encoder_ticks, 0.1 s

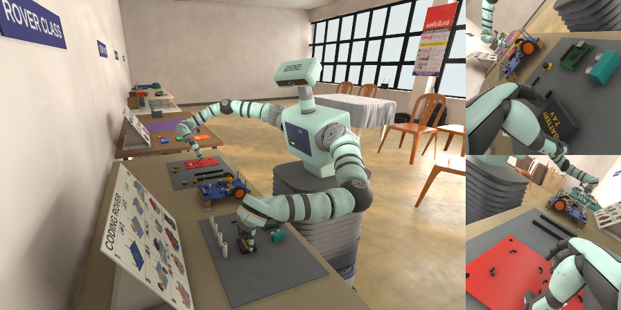R joints 101 70 -123 53 -49 106 43, 523 -410 37, -31 0 -95, -2 100 0, 39, tips 13 4 97, 13 74 97, 5 37 63. L joints 56 70 -35 76 144 -101 -50, 544 344 29, 0 0 -100, 6 100 0, 69, tips 13 1 104, 20 -81 105, 5 -80 105. Torso joints 136. Base. Camera 793 930 560, -31 -88 -35, -94 34 -1
3201,2842,645,2646,1487,3252,2533,39,13,4,97,13,74,97,5,37,63,2689,2841,1647,2915,3692,898,1479,69,13,1,104,20,-81,105,5,-80,105,136,0,0,2048

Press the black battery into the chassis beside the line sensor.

3201,2842,645,2646,1487,3252,2532,38,13,4,97,13,74,97,5,36,62,2679,2831,1647,2907,3678,907,1465,70,13,2,104,20,-81,105,5,-81,105,136,0,0,2048
